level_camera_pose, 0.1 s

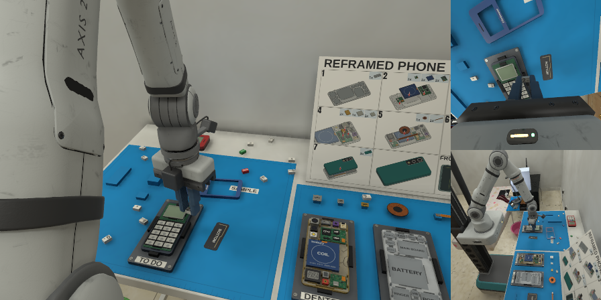R -98 457 507, 0 100 0, 87 0 -48, 16. Camera 518, -3 54 84, 100 6 0
R476614377500600500587500452016

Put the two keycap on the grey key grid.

R467615374500600500596500471012
